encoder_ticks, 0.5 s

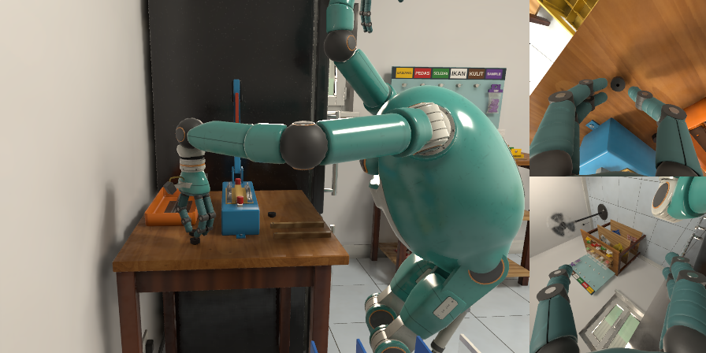R joints 160 -4 41 79 2 115 26, 119 -243 624, -49 -50 -71, 70 26 -66, 126, tips 0 -75 146, 12 74 147, -12 74 147. L joints 94 63 -62 74 -94 91 -1, 607 300 41, -1 1 -100, 84 -54 -1, 29, tips 0 23 146, 12 -22 146, -12 -22 147. Torso joints 394. Base. Camera 307 1211 381, 13 -97 -21, -99 -14 1
3865,2000,2520,2949,2075,3356,2340,126,0,-75,146,12,74,147,-12,74,147,3120,2766,1348,2894,978,3089,2041,29,0,23,146,12,-22,146,-12,-22,147,394,0,0,2048

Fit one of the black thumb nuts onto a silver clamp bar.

3865,2000,2520,2949,2074,3356,2340,126,0,-75,146,12,74,147,-12,74,147,3100,2753,1341,2883,966,3063,2037,17,0,17,146,12,-16,147,-12,-16,147,394,0,0,2048
